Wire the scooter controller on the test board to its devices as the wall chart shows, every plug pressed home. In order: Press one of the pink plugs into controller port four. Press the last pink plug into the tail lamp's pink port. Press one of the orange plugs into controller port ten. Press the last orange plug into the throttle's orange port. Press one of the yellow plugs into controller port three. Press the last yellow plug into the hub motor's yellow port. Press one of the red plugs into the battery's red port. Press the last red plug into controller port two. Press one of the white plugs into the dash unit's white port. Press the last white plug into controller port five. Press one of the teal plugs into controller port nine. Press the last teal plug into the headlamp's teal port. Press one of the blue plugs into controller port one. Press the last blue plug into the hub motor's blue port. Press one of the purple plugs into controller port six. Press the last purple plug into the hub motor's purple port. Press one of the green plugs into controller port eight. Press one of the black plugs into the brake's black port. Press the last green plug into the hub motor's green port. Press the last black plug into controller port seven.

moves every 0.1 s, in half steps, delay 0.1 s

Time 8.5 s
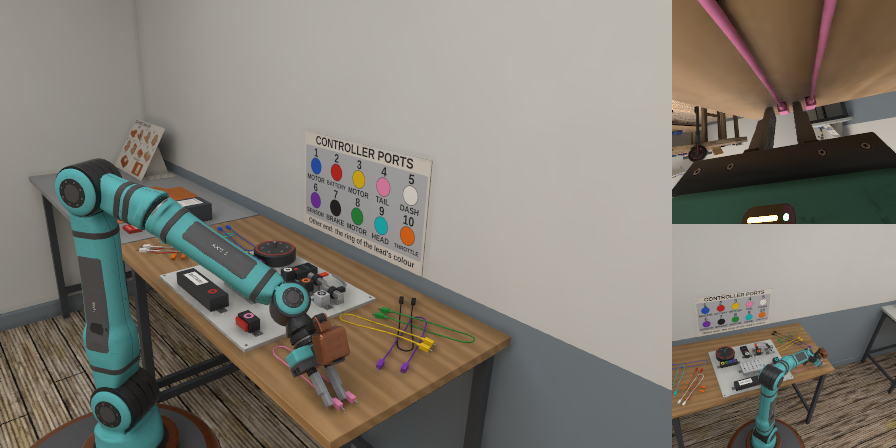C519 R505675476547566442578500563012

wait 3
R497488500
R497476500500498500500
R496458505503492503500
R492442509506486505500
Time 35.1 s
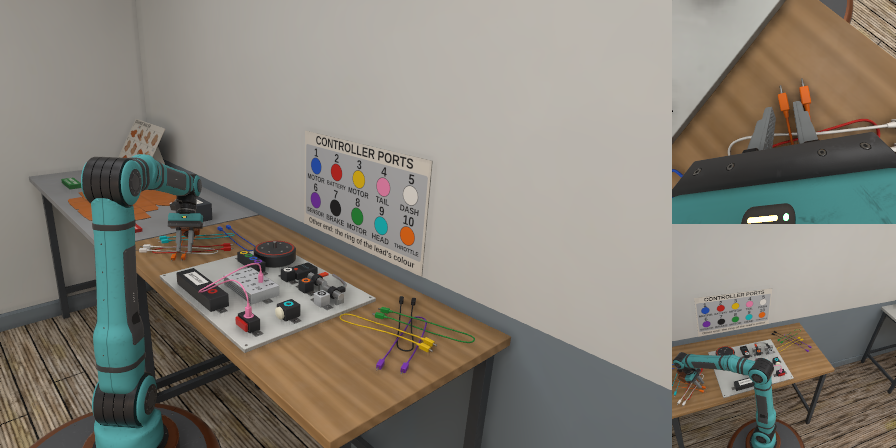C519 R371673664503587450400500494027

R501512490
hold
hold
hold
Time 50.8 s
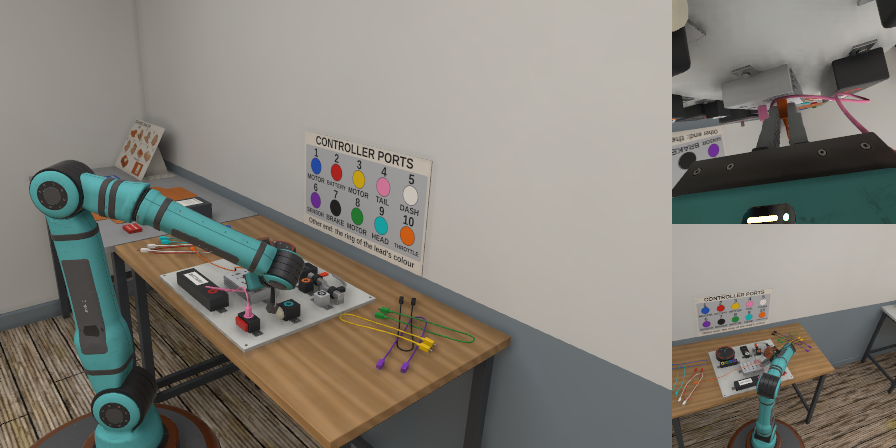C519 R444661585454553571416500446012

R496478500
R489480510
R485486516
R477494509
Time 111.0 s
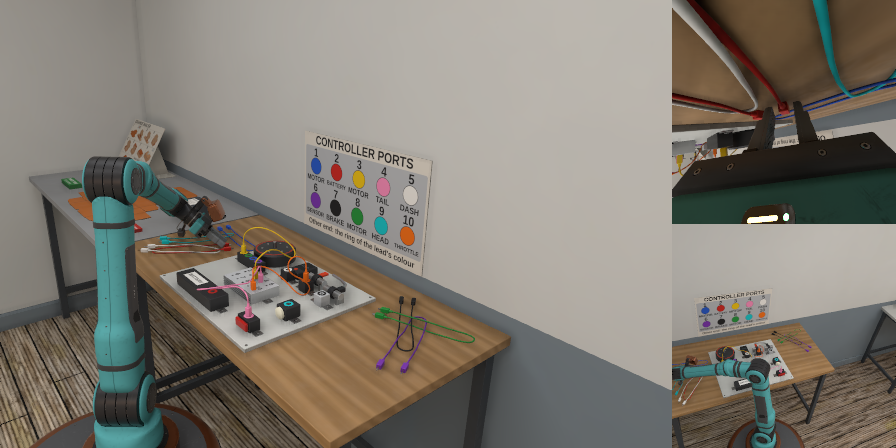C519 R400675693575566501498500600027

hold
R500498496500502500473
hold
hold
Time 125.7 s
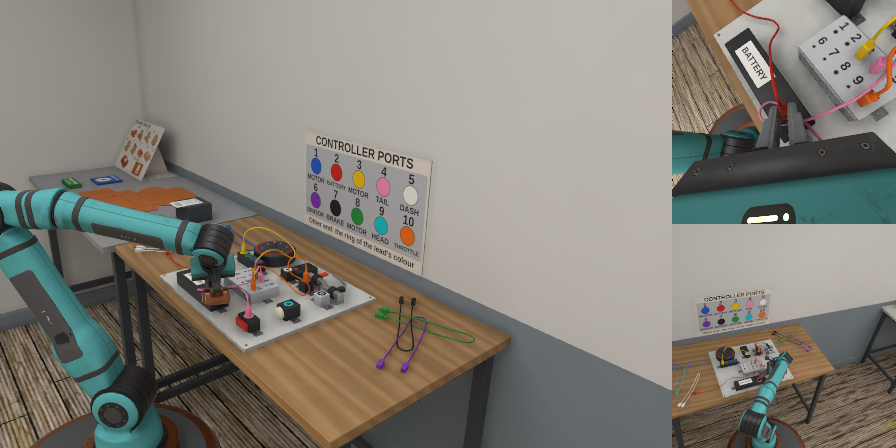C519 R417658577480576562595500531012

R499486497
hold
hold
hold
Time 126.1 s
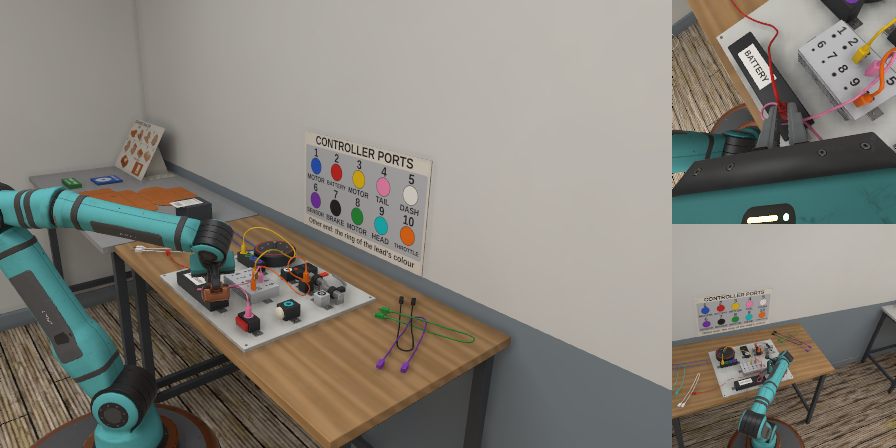C519 R417656577480576561595500531012

hold
R502506501
R504512501
R508512509
R514508515
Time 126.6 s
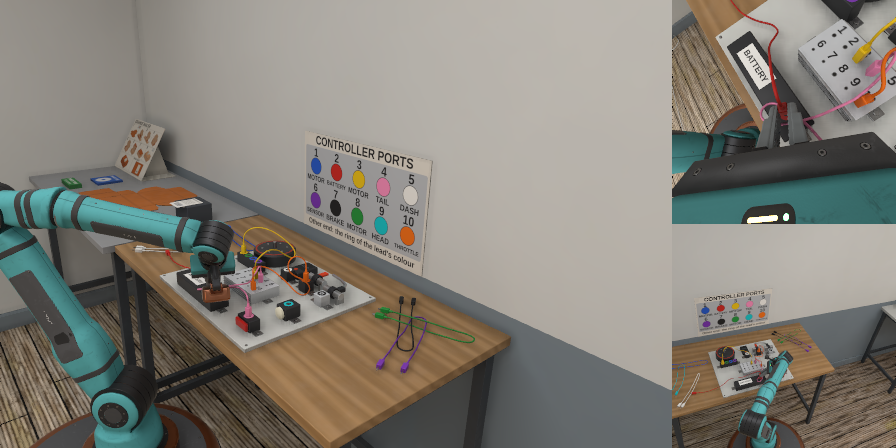C519 R417657577480576561595500531012

R517502520
R519500519
hold
hold
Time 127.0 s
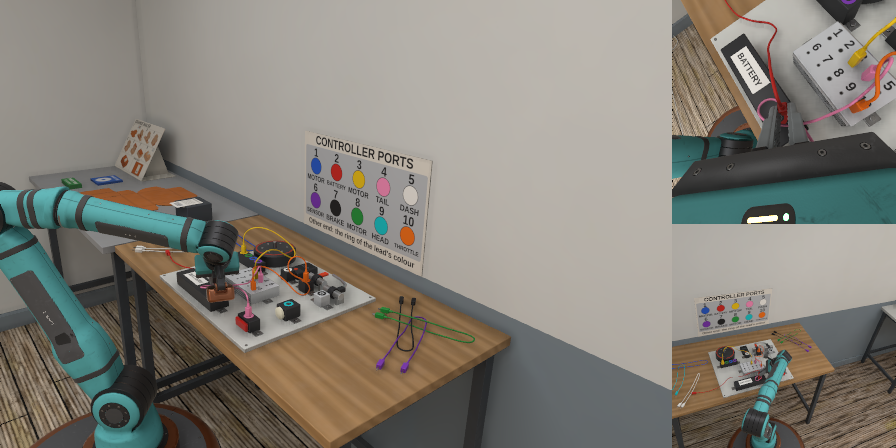C519 R420658580480576561595500531012

R497498495
R488498486
R481498479
R480500477
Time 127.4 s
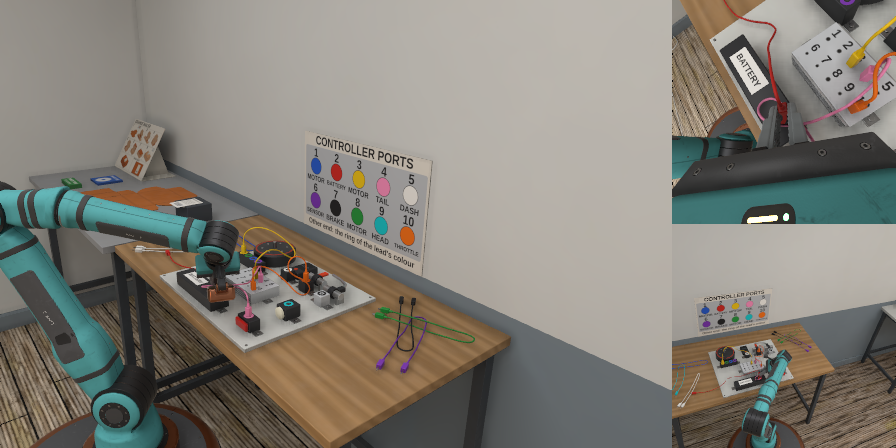C519 R419658579480576562595500531012

R485500482
R491500489
hold
hold
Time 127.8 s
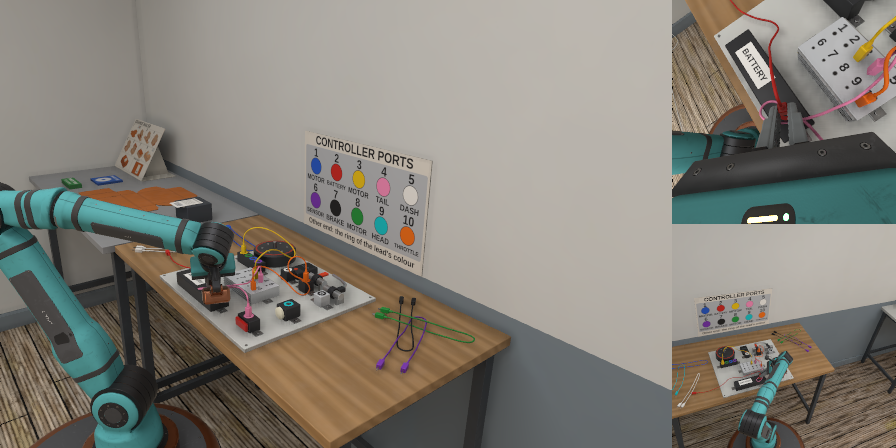C519 R417658577480576562595500531012

hold
R501486498
R501472498
R502458494
R502452486
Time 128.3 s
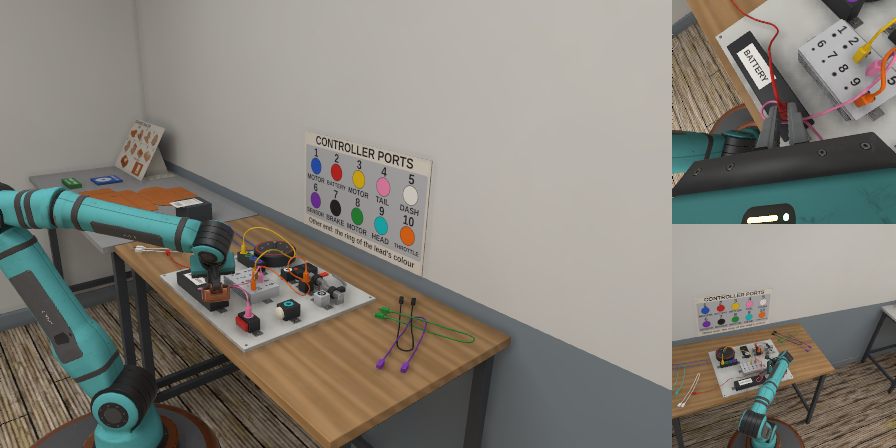C519 R417656577480576561595500531012

R507460471
R512476458
R515498454
R512518462
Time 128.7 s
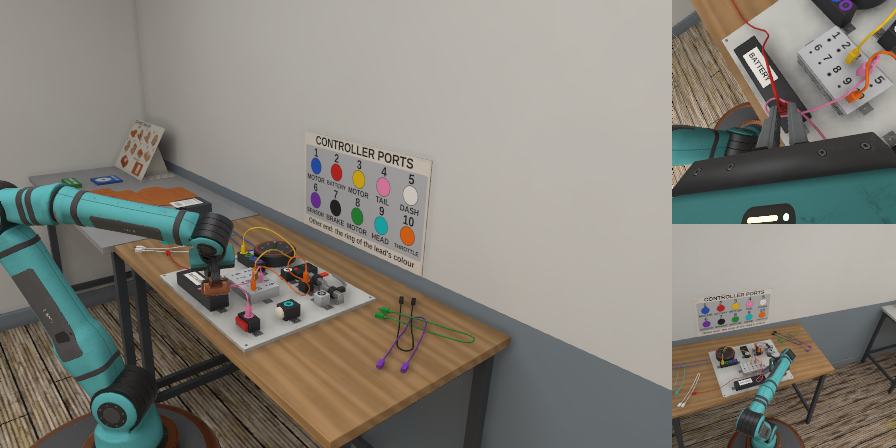C519 R418651573480576562595500531012

R508536475
R503542490
R498536506
R494524519
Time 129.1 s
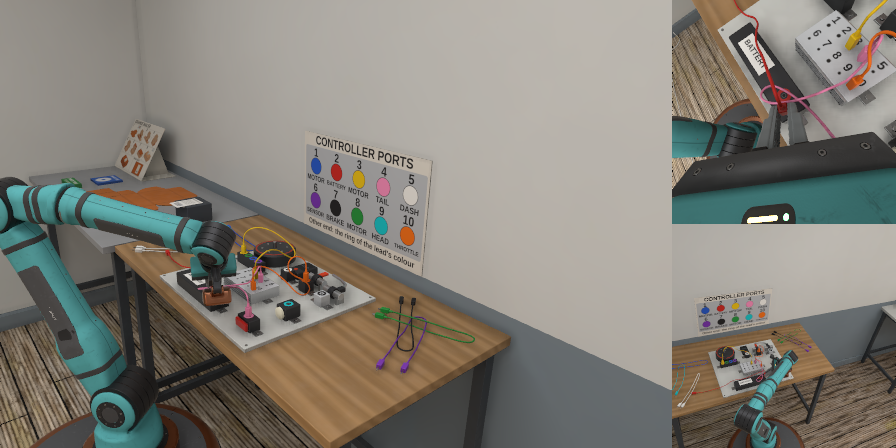C519 R419656570480576562595500531012

R490512530
R489504534
R488500532
R489498526
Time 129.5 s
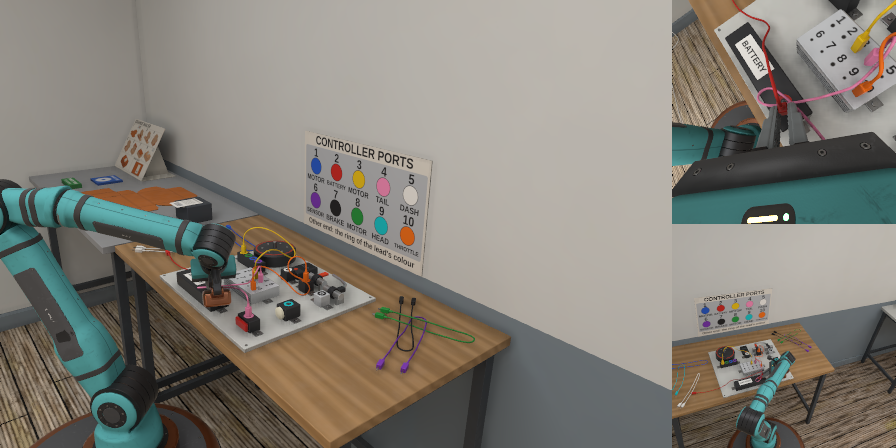C519 R418658574480576561595500531012

R492498518
R497498510
hold
hold
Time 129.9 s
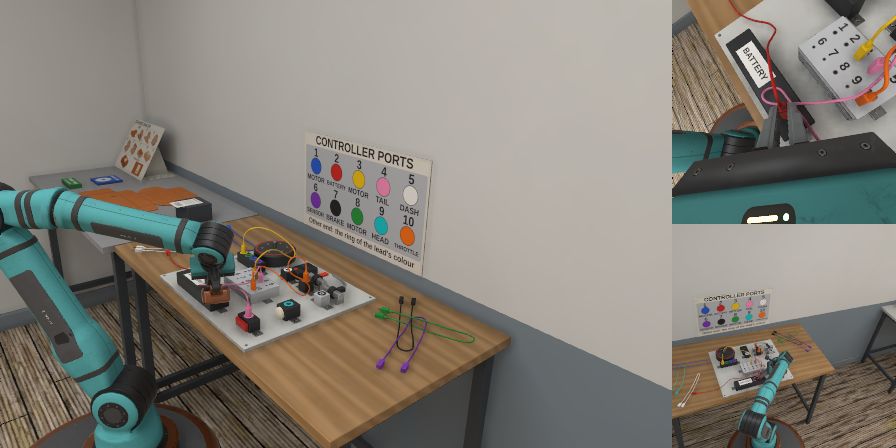C519 R417658577480576561595500531012

hold
hold
hold
hold
R500500500
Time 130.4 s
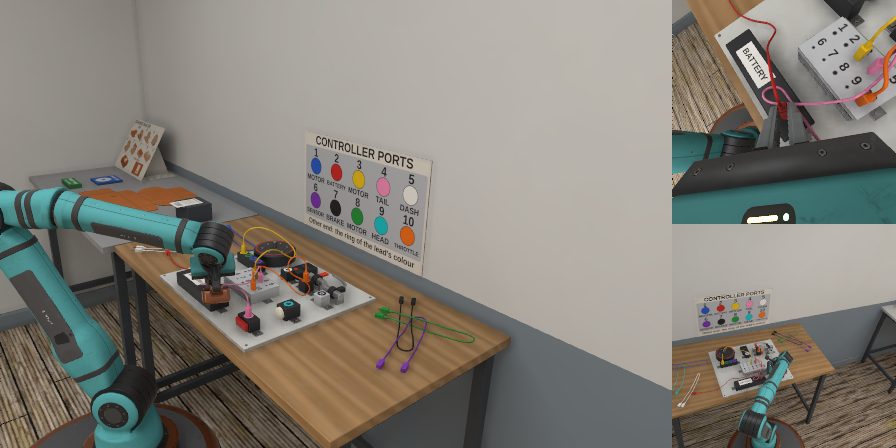C519 R417658577480576561595500531012

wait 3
R501500498496500499500
R501502498490500497500
R499504497487500496500
R499506497483500494500
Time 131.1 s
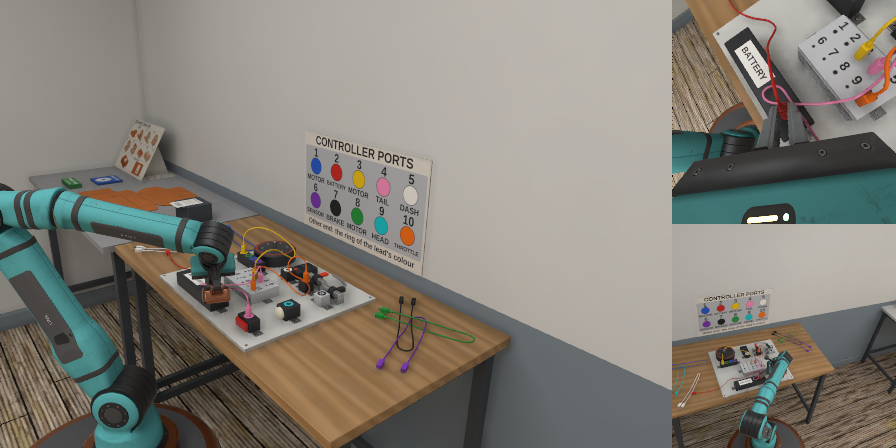C519 R417658577480578560595500531012

R499506496482500492500
R502506494481500494500
R502506494
hold
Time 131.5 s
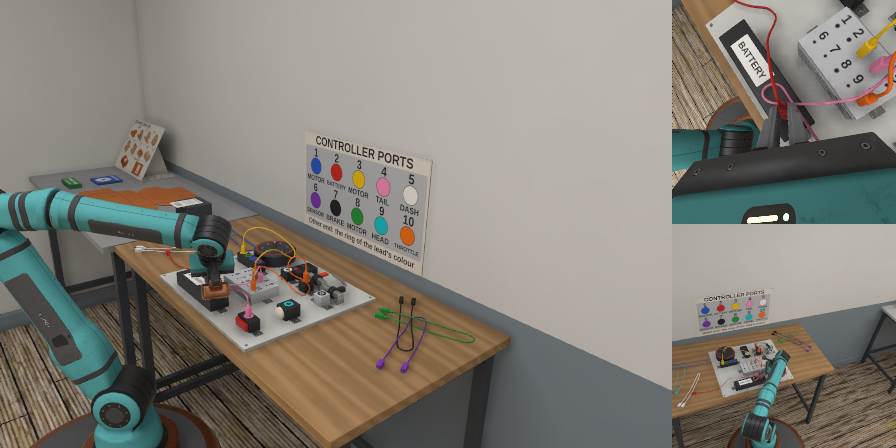C519 R417659577483583554595499531012

hold
R502504492494500498500
hold
hold
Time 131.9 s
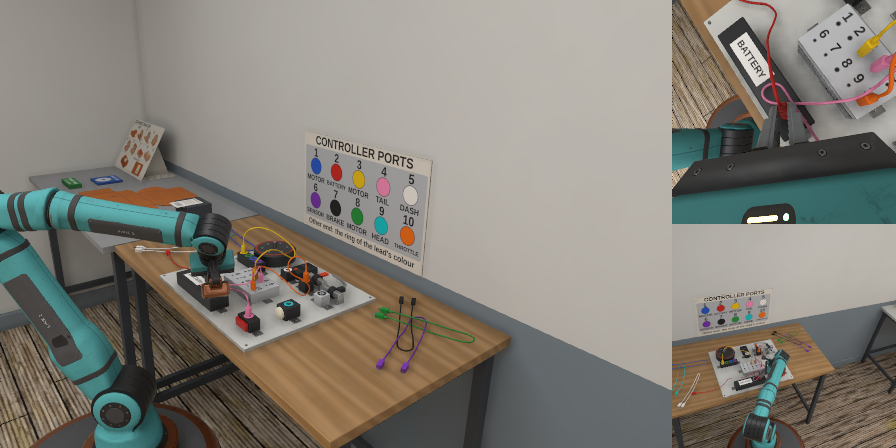C519 R417659577483584552595500531012

R502510494
R502516494
R501522496
R501524496
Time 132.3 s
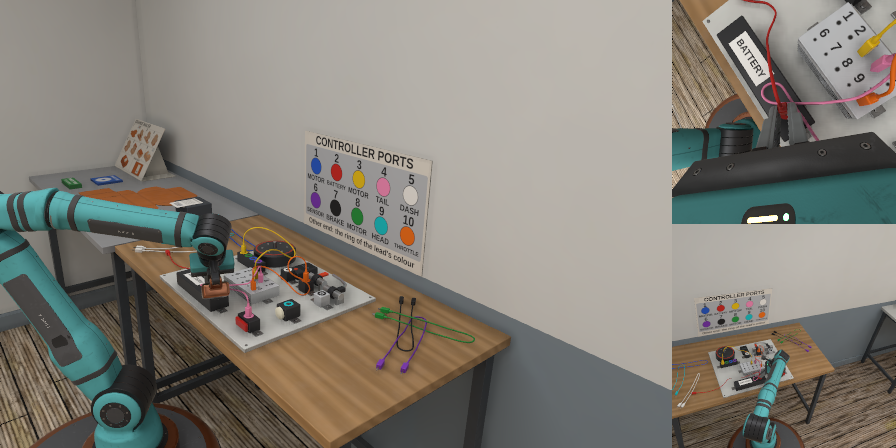C519 R417659577483584552595499531012

hold
hold
R501508498
R501504498
R501500498
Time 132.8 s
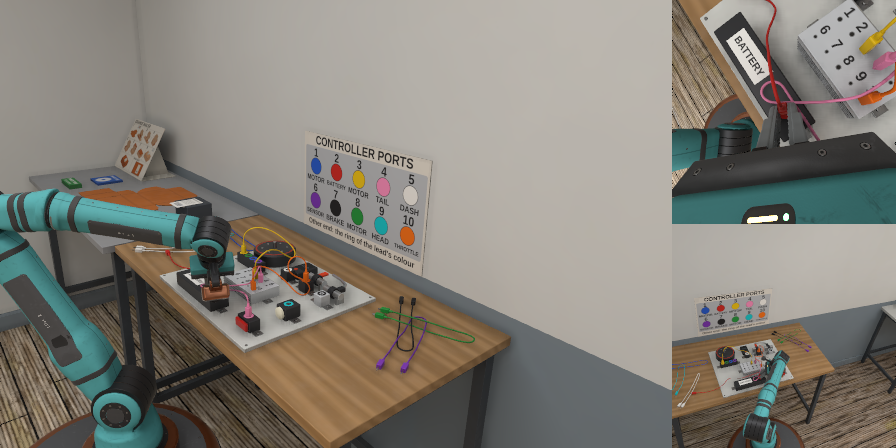C519 R417661577484584552595499531012

R501496496
hold
hold
hold
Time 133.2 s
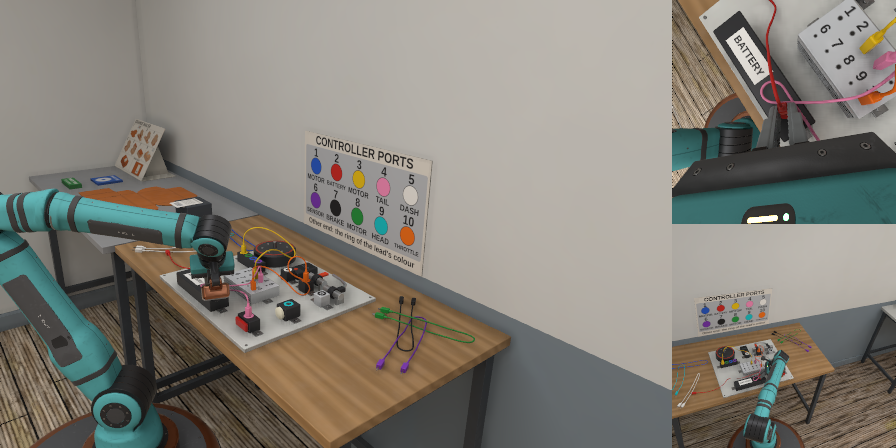C519 R417661577484584551595500531012

R501494496
hold
hold
R501494496500500500510
R501494496500500500507
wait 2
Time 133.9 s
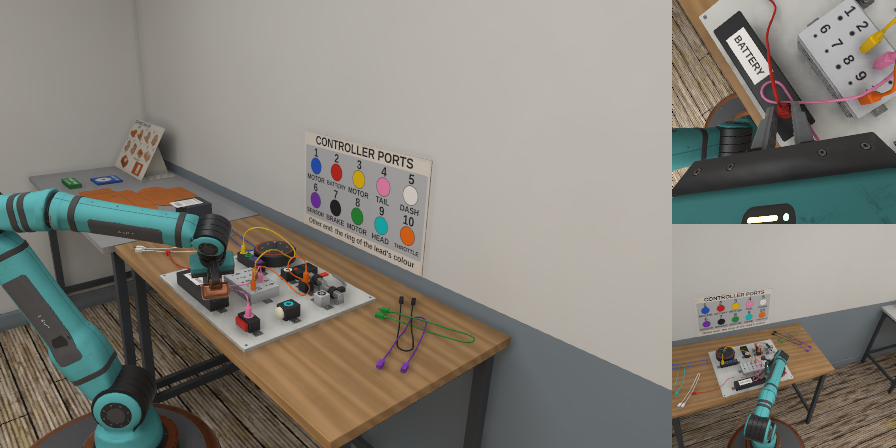C519 R417660577484585551595500531019

R501494498
R499484496
R501464490498498499500
R503438484496492499500
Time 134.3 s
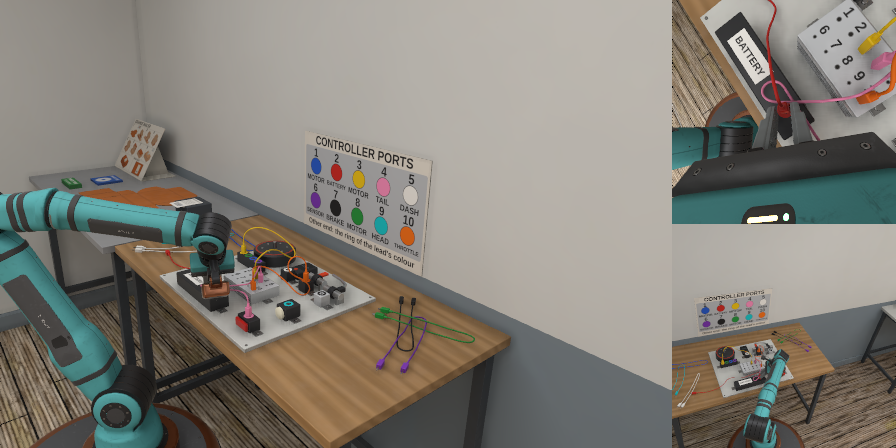C519 R417659577484585551595500531019

R506408481492480498500
R504376480487462494500
R500358487480442491500
R491352501476426486500
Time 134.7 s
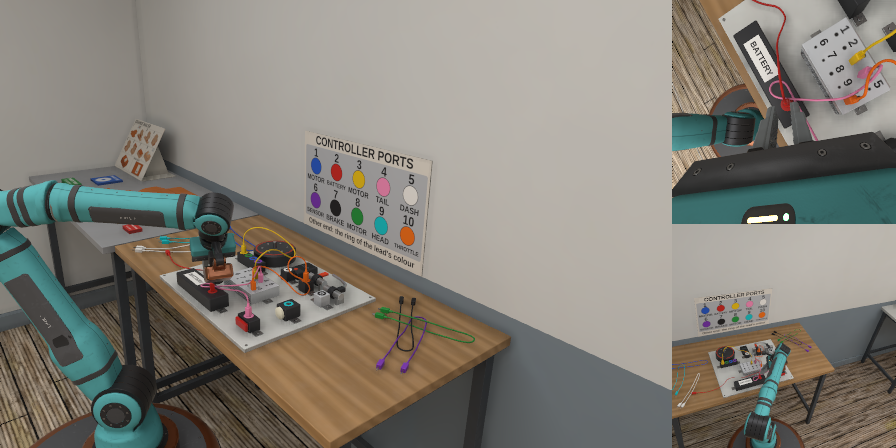C519 R418645574480587545591499541019

R481366520475418483500
R470394536478420482500
R464420548482426481500
R459446558486434480500
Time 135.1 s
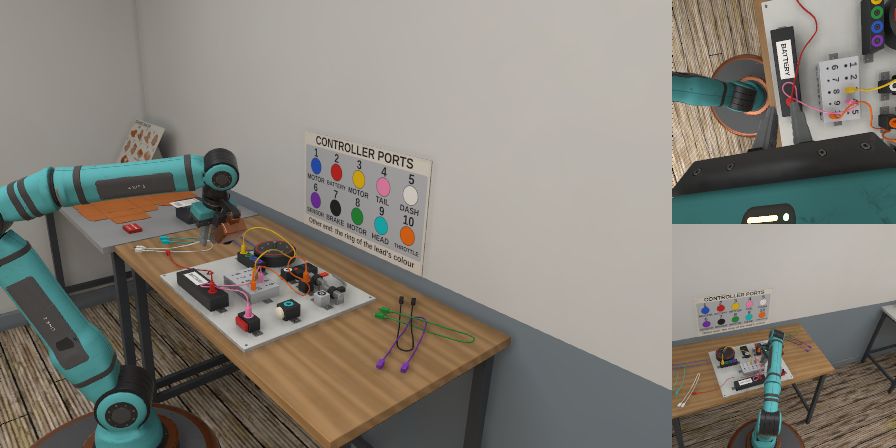C519 R414625578475594521564500577019

R456468563489440481500
R455482568492444481500
R452492572492446482500
R451496573494446483500
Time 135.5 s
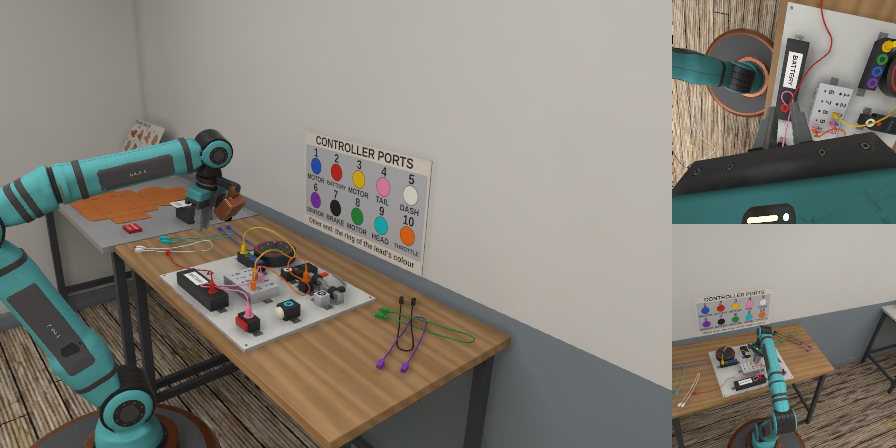C519 R408621588480598508538500593019

R451498576497446482500
R449500577498446482500
R447500579499444480500
R445500583500444478500
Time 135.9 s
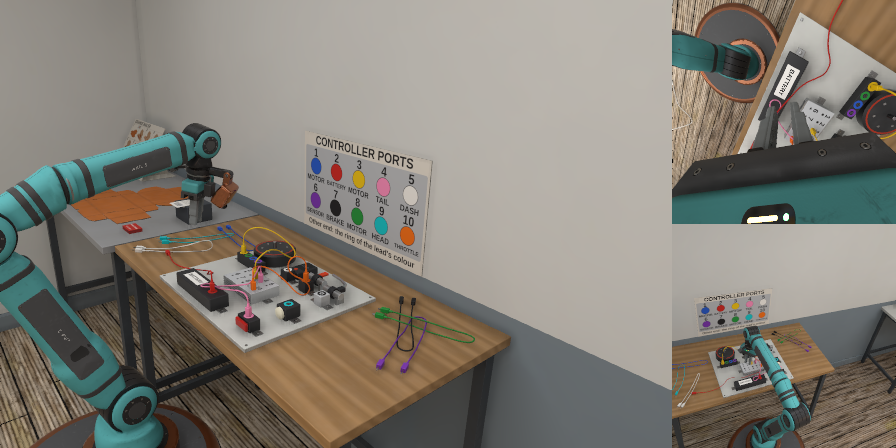C519 R401620598488599501514500599019

R444500584502442478500
R440502590505438478500
R437506595507434476500
R435510600509430475500
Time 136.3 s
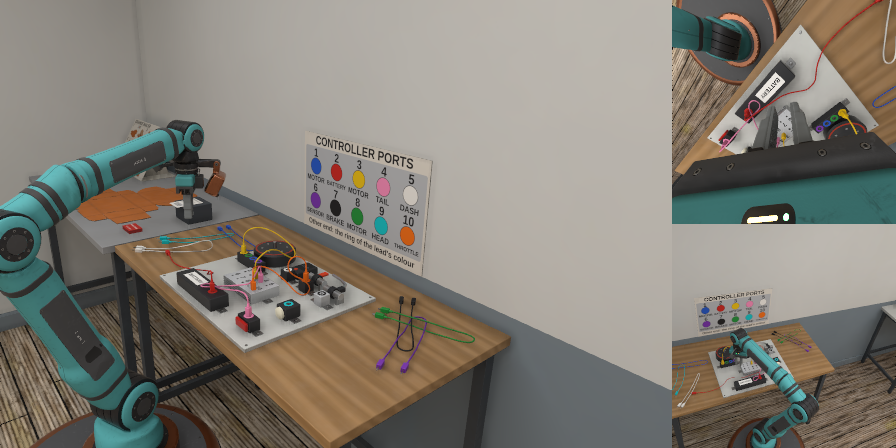C519 R392621612502600500479500598019

R432522608514420472500
R427536613518410470500
R425550614524402469500
R428562609531400470500
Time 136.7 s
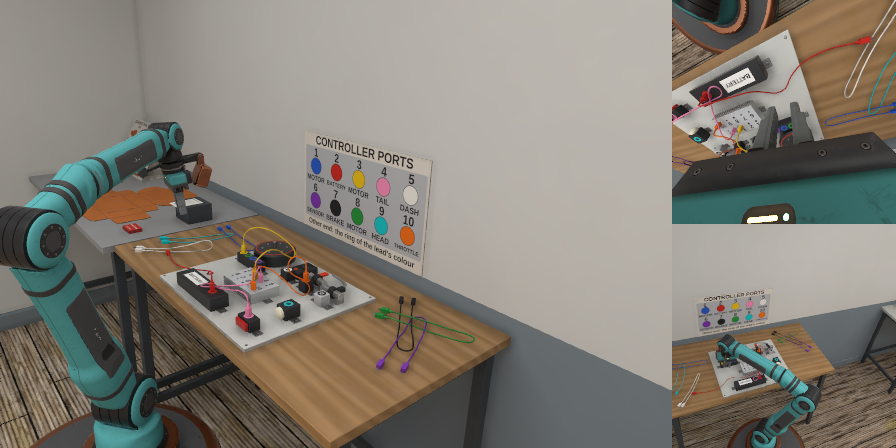C519 R384624627514599508445501583019

R433566597536398472500
R439566586541398476500
R447566576544400481500
R453568566546402487500
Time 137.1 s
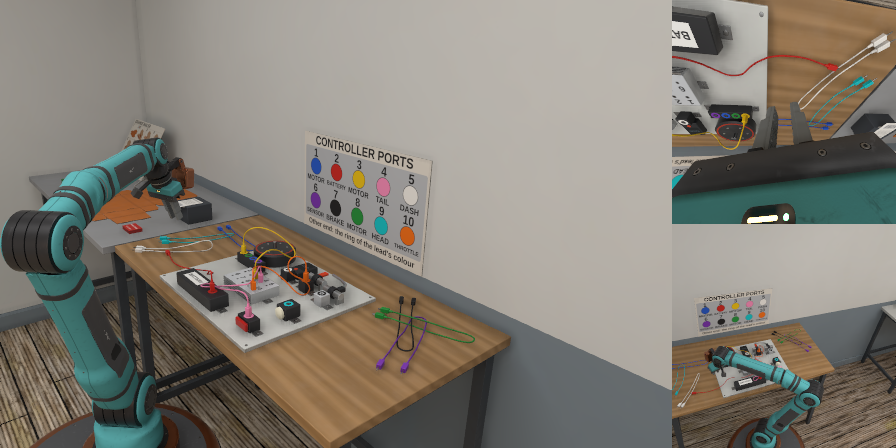C519 R374634642517593533410500544019

R460570555544408492500
R467570546543416497500
R473568536540422500500
R477566531536428505500
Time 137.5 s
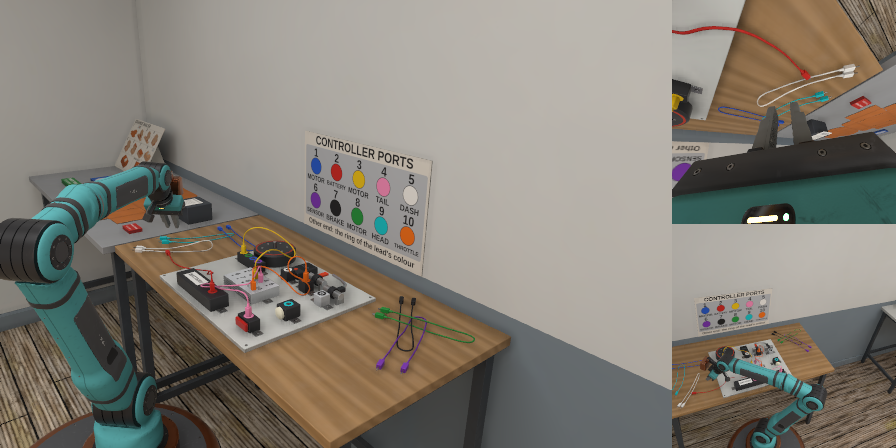C519 R368644650498583556400500497019

R480566527534434507500
R481566525531438509500
R483564526527448509500
R484560528523458508500
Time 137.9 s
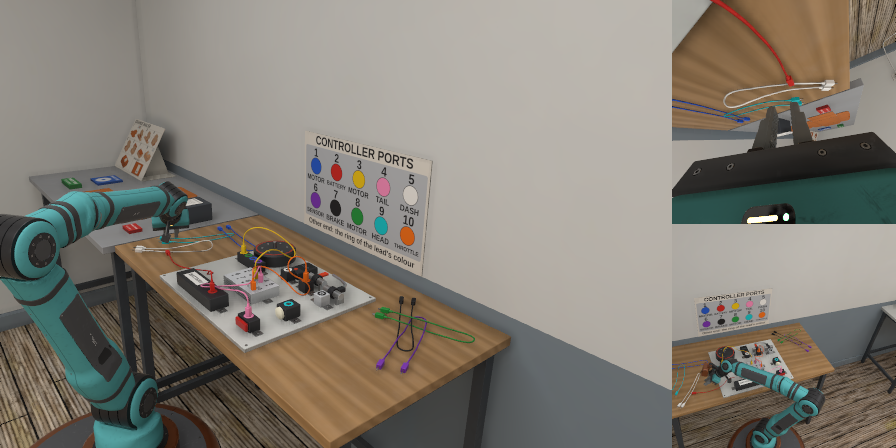C519 R365654654474572564407499463019

R483554529515470506500
R481548529509482505500
R484540525
R486532520
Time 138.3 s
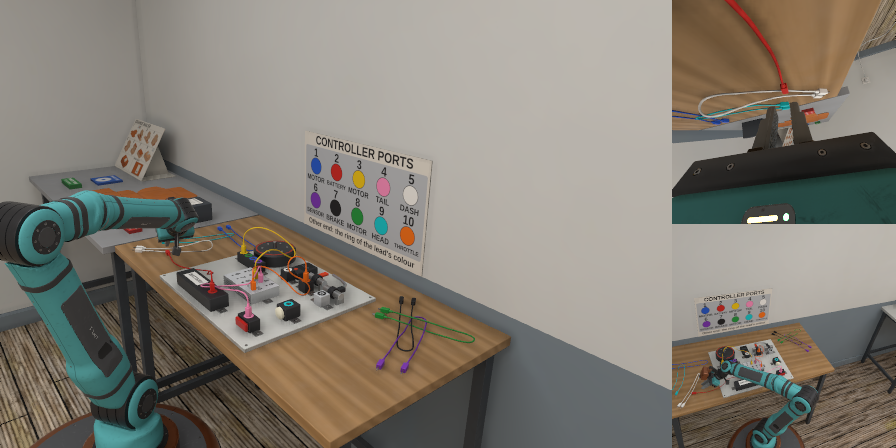C519 R362664659461566564414500448019

R489522514
R492514509
hold
hold
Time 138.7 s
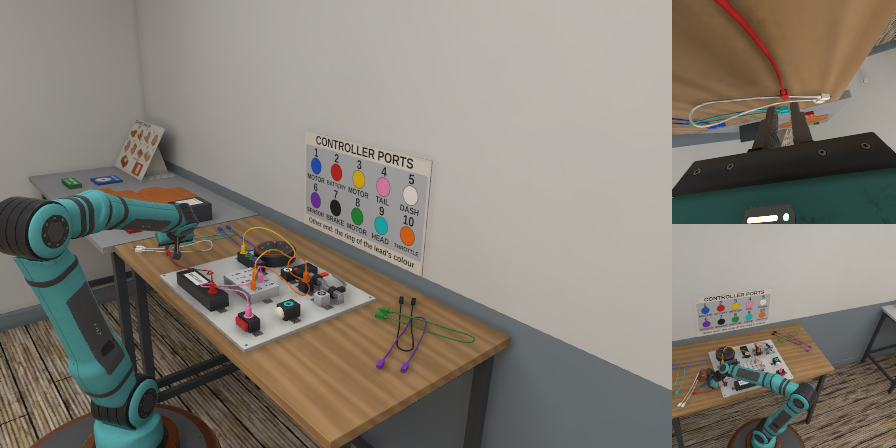C519 R361667661461566564415500448019

R498500499
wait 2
R494506506500500500508
R489514514500502500500
R482526526500504500500
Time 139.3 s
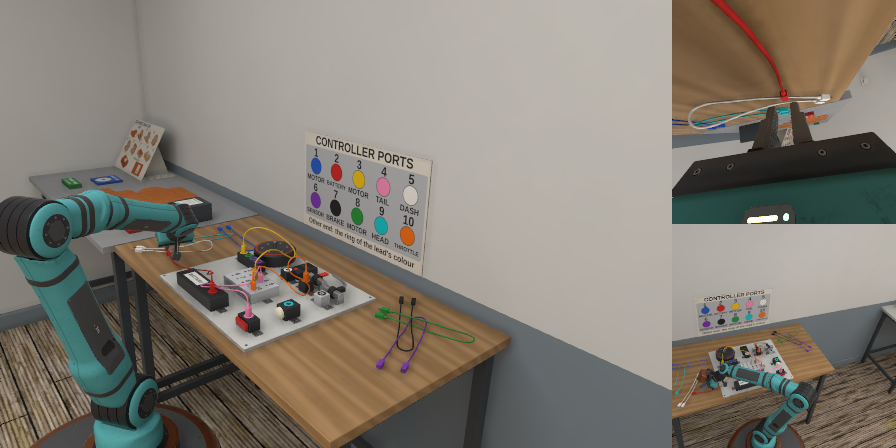C519 R360667662461566564415500448027

R477532533
R477536535500504500500
R479532532
R483524525
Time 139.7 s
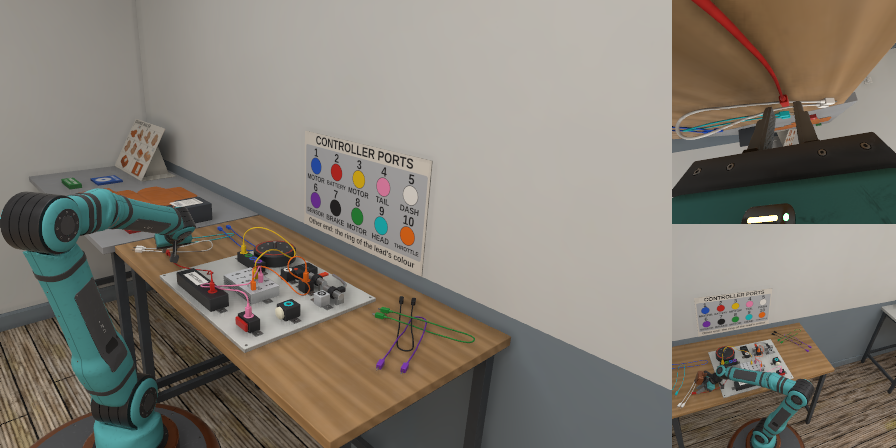C519 R358672666462566565414500449027

R488516516
hold
R496502502
hold
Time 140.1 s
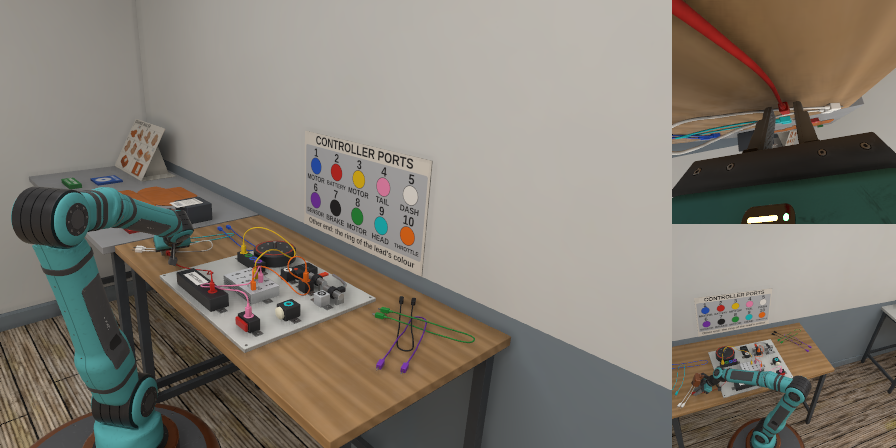C519 R356675670462566565413500450027

hold
R498498499
hold
R498498499
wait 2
R498498499500500500473
hold
